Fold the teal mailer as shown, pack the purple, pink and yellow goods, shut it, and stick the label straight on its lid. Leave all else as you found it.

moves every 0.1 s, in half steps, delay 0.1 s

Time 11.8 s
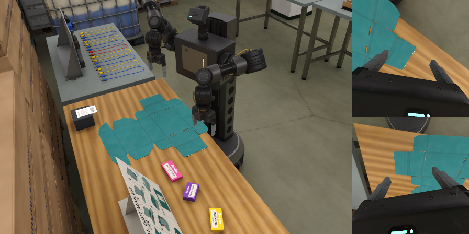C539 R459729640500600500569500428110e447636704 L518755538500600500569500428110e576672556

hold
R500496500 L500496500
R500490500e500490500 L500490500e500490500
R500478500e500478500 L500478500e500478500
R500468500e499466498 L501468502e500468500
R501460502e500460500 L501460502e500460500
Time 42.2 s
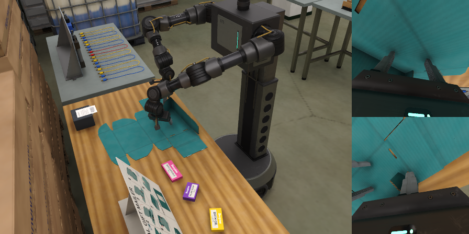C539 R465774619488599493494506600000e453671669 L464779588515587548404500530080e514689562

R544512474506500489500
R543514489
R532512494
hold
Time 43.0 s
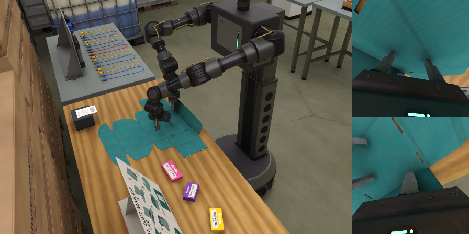C539 R477776612496600498495502600000e457674659 L464779588515587548404500530080e514689562

hold
hold
R497504500
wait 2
R496504501
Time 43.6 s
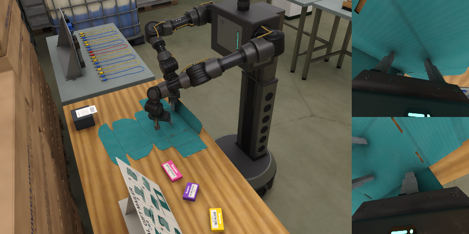C539 R477776612496600498495502600000e457675659 L464779588515587548404500530080e514689562

hold
R493496501
R481458509
R472418517 L504518505
R480400523 L504478505
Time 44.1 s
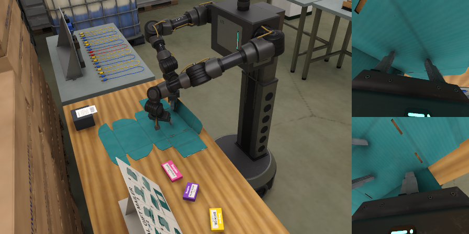C539 R476773613496600498495502600000e456672661 L464779588515587548404500530080e514689562

R495410518500500500540e491426526 L504432502499500498460
R499448487498506491540e498458510 L517400483495502504460
R497488454498512480540 L542404463488506508460
R491512439499514474540 L565428440479512513460
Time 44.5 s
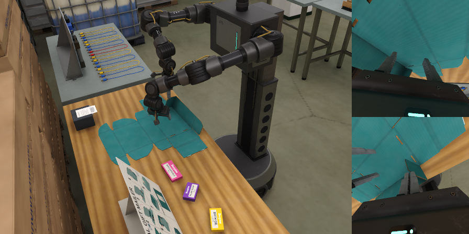C539 R473756614500600497498503600017e454659666 L467766586514588545405500530055e517674545

R489518435500514473540 L578456426476516515460
R487520440497516473540 L587468421474516515463
R488526444497516473527 L594472425472516517500
R489532451496516474500 L601488451472516517500e558458433
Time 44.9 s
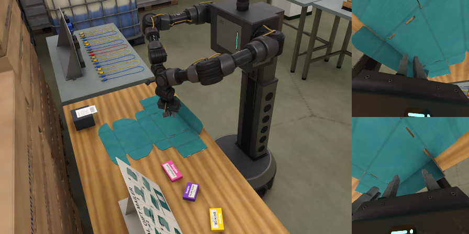C539 R470760601519598495510503599075e456667660 L483756571507596528409495540000e530663523

R487540455496516474500 L609508481472518517500
R486544459499514474500 L609524506471518515500
R483546459499516474500 L609532518471516515500
R483546456497516473500 L609536524472516517500
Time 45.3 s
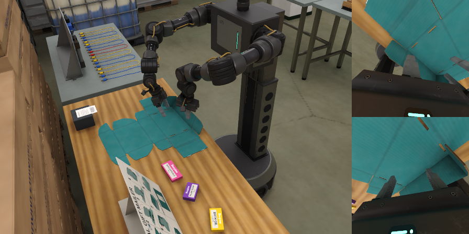C539 R468768592537593491521501598080e462677651 L505758567497600507415494552000e535661517

R484546461497514476500 L601532523475516514500
R490546474498510486500 L566518517484510509500
R495546488 L527506506
R496540498 Le495496504
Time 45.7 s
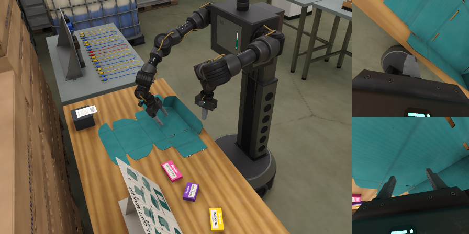C539 R466777585549586486529499596080e473688639 L522763571487599493420494560000e530664523

R497530500
R498522501 L497502500
R498522501501500502500
hold
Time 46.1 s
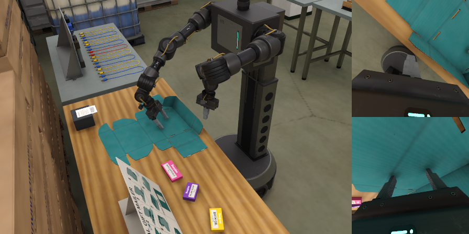C539 R465779585549586485529500596079e475690637 L522763571488599493420494560000e530664523

hold
hold
hold
hold
L493504495
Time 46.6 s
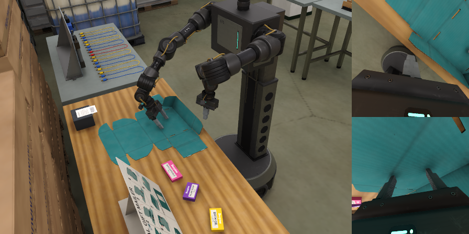C539 R465779585549586485529500596079e474690637 L522763571488599493420494560000e530664523

hold
hold
hold
L485542486495502510500
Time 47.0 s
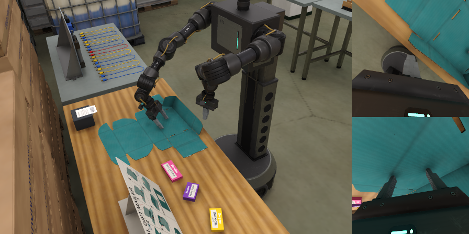C539 R465779585549586485529500596079e474690637 L522764571488599493420494560000e530664523

L472576474489502521500
R498522501 L462572469487502525500
L452542470487502525500e498538507
L449512470492500515500
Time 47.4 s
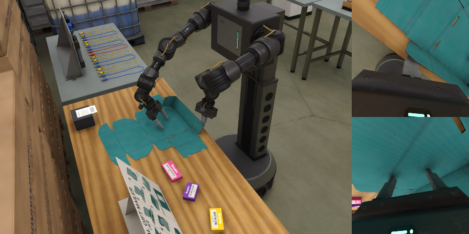C539 R465779585549586485529500596079e474690638 L516775567474596487422488562000e530675523

L448490471497500505500
L440482478
L431484489
L427490508503500497500
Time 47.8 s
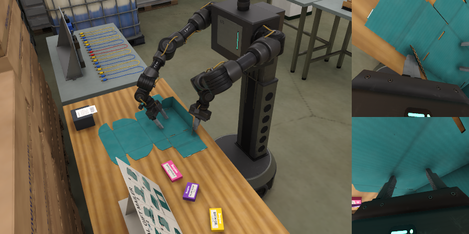C539 R465779585549586485529500596079e474690638 L505774562470594484423486562000e531674522

L430496527505500493500
L442502543508500485500
L457506554511500479500e464494547
L478512557511500479500
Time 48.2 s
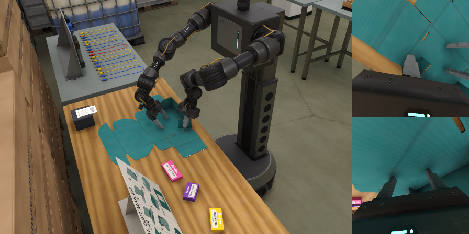C539 R465779585549586485529500596079e474690638 L492773570479597489422490561000e525672530

L492514555508500485500
L507518547
L512516538
L507512523
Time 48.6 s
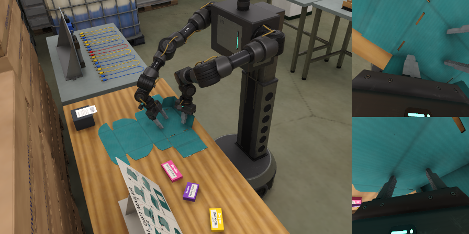C539 R465779585549586485529500596079e474690637 L493775580485599492421493561000e521674536

L501506507
hold
hold
hold
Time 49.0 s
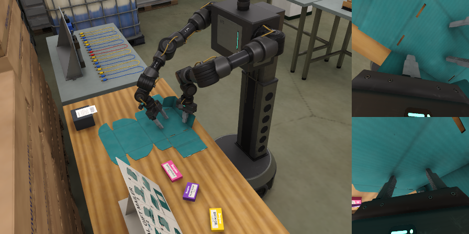C539 R465779585549586485529500596079e474690638 L494776582485599492421493561000e520675538

R493486504501500504531 L503458482
R485456508501496507500 L509414471
R466452519496482514500 L518396478
R454472535496468522500 L522410489498502501540
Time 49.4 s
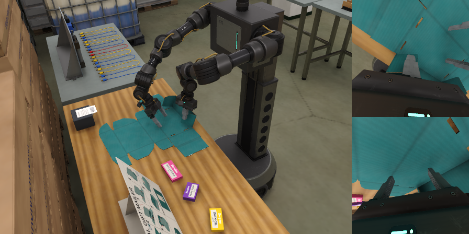C539 R463775586547587487527501596097e471686640 L494765578485599492421493561000e522668534

R443492547494462527500 L484448469502512499540e520454474
R436500546494460529500 L434490441505522493540e523482469
R431506545494460529500 L405518419508528491540
R431506542494460529500 L403528414508532491540
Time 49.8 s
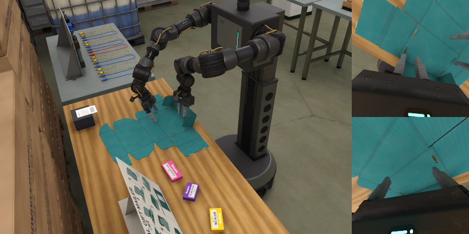C539 R451773595531595493498507600110e465678645 L488756570487599496428494569032e526658529

R433504545493460528500 L418544415506532492540
R435502547493460528500e476486542 L431560422506530492540
R435500547493460528500e473494545 L437570422508530493540
R438502541494462527500e474500547 L438568424508528493528
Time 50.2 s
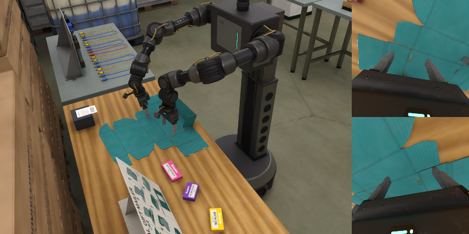C539 R435773606510599495464509593110e458673656 L470768551495600504447494584096e524667531

R460504524497476518500 L458546449503518497500
R485502510 L483520480500508500500
hold
R504498499500500500500
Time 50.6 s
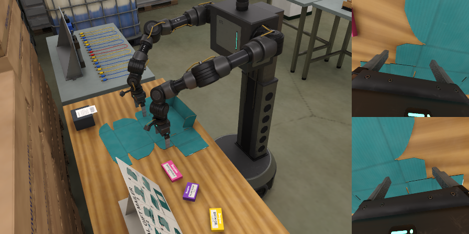C539 R430774609503600494454507588110e456673660 L464773544497600507454493589110e521673536

hold
R500502500
hold
hold
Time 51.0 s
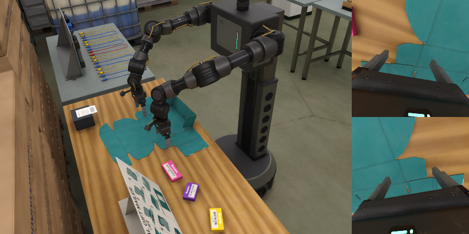C539 R430774609503600494454507588110e456673660 L464773544497600506454493588110e521673536

L504498505
L504498505
hold
hold
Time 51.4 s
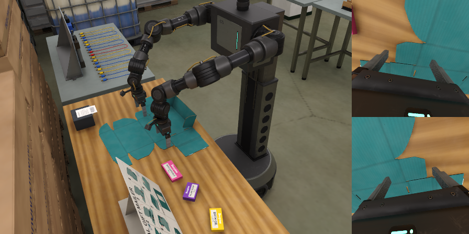C539 R430774609503600494454507588110e456673660 L465773545497600506454493588110e521673536

R504518499500498500500 L506520510500496500500
R511534498500494500500 L512536519500494500500
R511540498 L509540516
R505530496 L501530507
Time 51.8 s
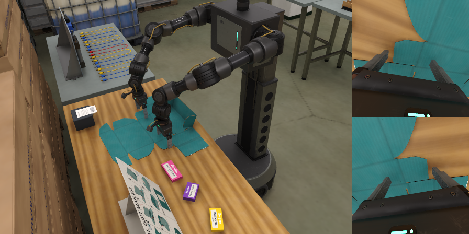C539 R432779609504600494451507587110e457676658 L466779547497600506452493587110e521676537

R505518493 L497518508
R505506488 L493506514
R507504486 L492506515
R505504488 L494506511
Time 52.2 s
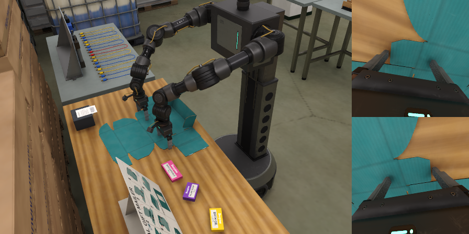C539 R432781608503600495452505587110e459678656 L466780548497600505451494587110e521678539

R503502492 L495504507
R503500495 L495502507
R502496496 L495496507
R502492496 L495492507
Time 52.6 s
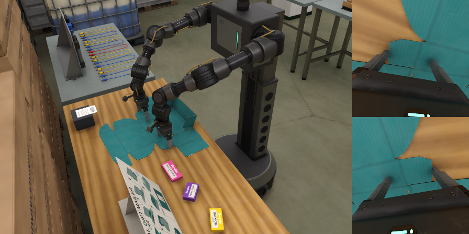C539 R433780607503600495452505587110e459678656 L465780549498600505451495587110e520678539

R503486495 L495486507
R506480495 L497482508
R506478492 L498480510
R505478490 L496478511
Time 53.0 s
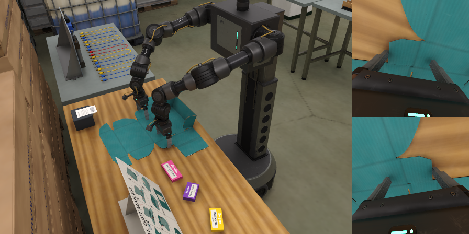C539 R433777607503600495452505587110e458675657 L465777549497600505451494587110e520676538

R506480489 L494478511
R508478488 L492478512
R510478484 L492478515
R511478482 L490478516
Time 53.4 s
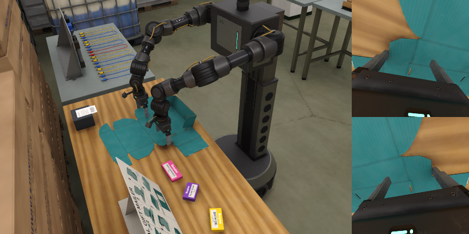C539 R433774606503600496452505587110e458673657 L465774550497600505451494587110e520674538

R513480481 L490480519
R513482481495498497500 L489482521505500503500
R513480481484498490500 L490478519515500508500
R511476482473500484500 L490476519526500514500
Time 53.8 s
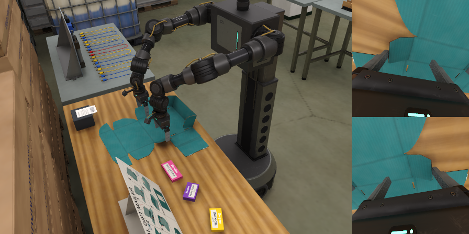C539 R435768604504600493452508587110e457669658 L463768553496600507451491587110e520670537

R511476482466500479500 L492478518534500518500
R511478482463500479500 L490478519537502521500
R511482479462498478500 L489482521540502521500
R514488477462498478482 L487486525540500521482
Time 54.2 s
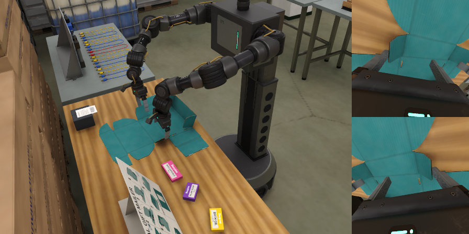C539 R436762602515594471454533583110e452670672 L462762554483594529454467582110e529670524

R514498474460498476500 L486498526540500521500
R514512474462500475460 L486512526540502521460
R517528471467498478500 L484530527536502516500
R516544470478500484467 L486544526525500510470
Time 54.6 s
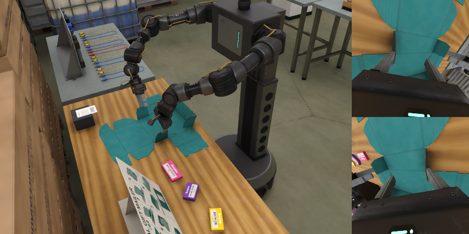C539 R438758599525584452459554573073e450673680 L461758558473584547460446574070e536674517

R516554473488500489500 L486552526515500505500
R513530470490500495478 L480528526508500506476
R515526481 L491528524503500503500
R515534487 L496534520
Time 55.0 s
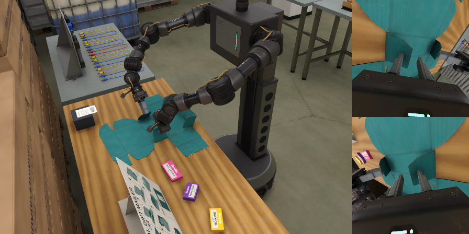C539 R440767593530579447462561569031e451682680 L457767562471579554462439569030e536683518

R509540486500500500500 L493540517
R505538488 L489538509
R501522492 L494524505
hold
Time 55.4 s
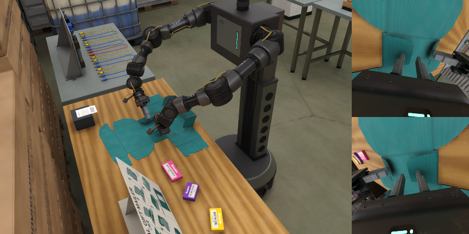C539 R442775590531579446462562569030e454688675 L456775566471579554462438569030e533689524

hold
hold
hold
hold
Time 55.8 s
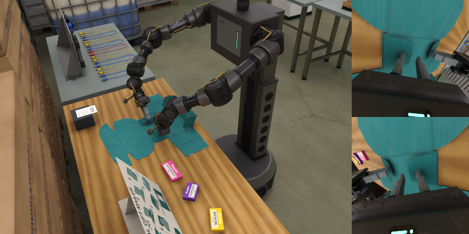C539 R442775590530579446462562569030e454688675 L456775566470579554462438569030e534689524

R500500500
R503498500 L499500498
hold
R503500500
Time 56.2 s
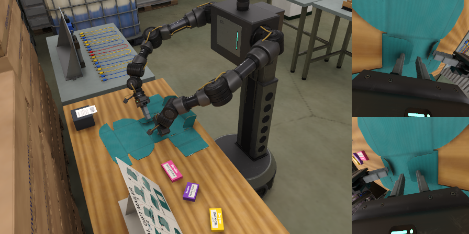C539 R442774590530579446462562569030e454688675 L456775566470579554462438569030e533689524

hold
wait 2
R495472510507500505500 L506472489493500495500e499464490
R489442521515500508500 L513440478485500492500e498432480
R481418533521500511500 L519418467479500489500e500410479
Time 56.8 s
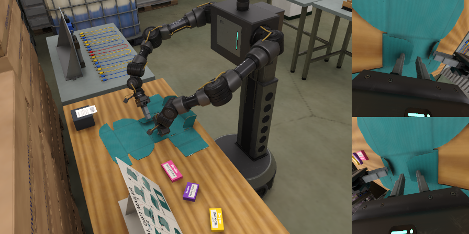C539 R442773591530580448461560570030e453686676 L456773565471580553461440570030e533687523

R482422546522500513540 L531422462478500487540e501416480
R487444576523500514540 L560446450475500487540
R497478606526500514540 L590480442474500486540
R503502625528500513540e486456566 L607502440474500483540
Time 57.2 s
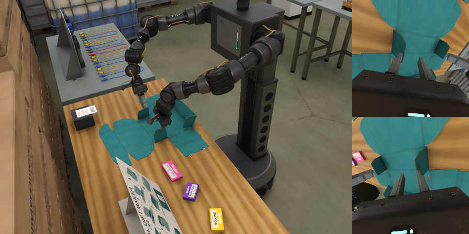C539 R439758601522589460456545578035e450670681 L463758557478589539457455578049e535670517

R506512622526500514540 L609512442475500484540
R508536615526500514540 L604536449475502484532
R509560607526500514540 L598562454475502484500
R508574600528500513500 L592574456475500484500
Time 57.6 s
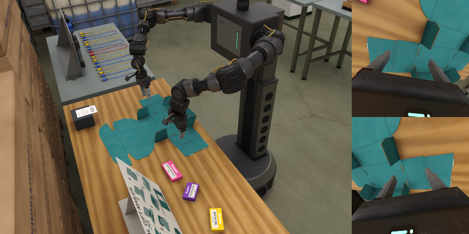C539 R441763629510597480453522585091e448665696 L488763543489597520453477585110e546666508

R506570591523500511500 L583570459477500486500
R505544560515498508500 L554544474484500490500
R503514524 L522516491
hold
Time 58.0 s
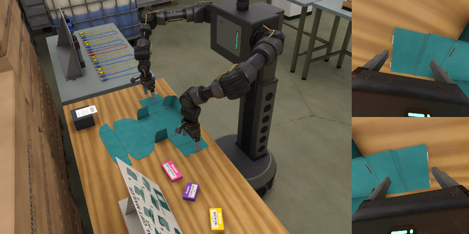C539 R442774644504600493451508587110e448669698 L501774536496600507451492587110e547669507

hold
hold
hold
hold
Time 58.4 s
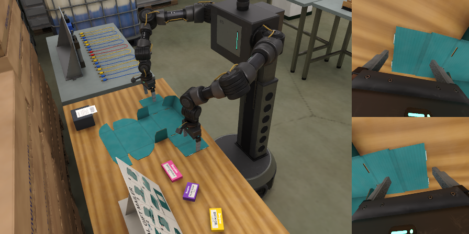C539 R442774645503600494451507587110e448669698 L501774536497600506451493587110e547669507

R502500499
hold
hold
hold
R500514497 L499514498e495502504
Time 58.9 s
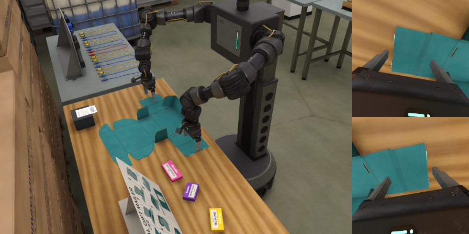C539 R442774644503600494451507587110e448669698 L501774536497600506451493587110e547669507

R498530494502502499500 L497530497
R499536493 L499534498
R500528494e502514487 L498528501
R505516493e502506490 L495518507
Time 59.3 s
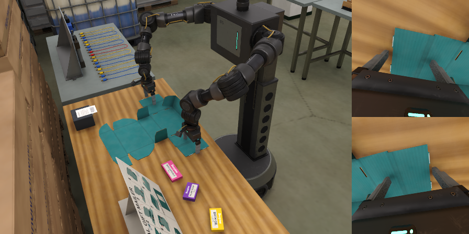C539 R442780643504600494452507587110e448673695 L501780536497600506451493587110e546673508

R506504492e501502489 L495506512
R506504489 L493506514
R505504490 L494504511
R505502490
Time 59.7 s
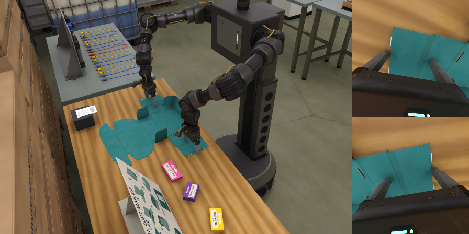C539 R442781642503600496452505588110e448673693 L501781537498600504451495587110e544673510

R505500490 L497500508
R503496495 L495498507
R502492496 L497494505
R503488495497500500500 L495488507503500500500
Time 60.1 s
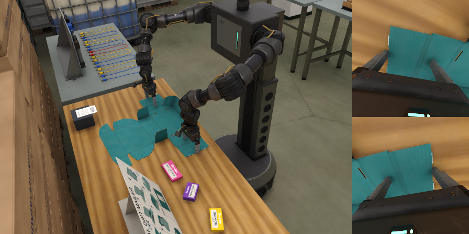C539 R443780642503600496452506588110e448673693 L500780537497600505451495587110e544673510

R505484493501500502500 L497484508499500498500
R503484492508500506500 L495484510492500497500
R505486490516498510500 L494486511485502492500
R507486486521498511500 L492486512479502489500
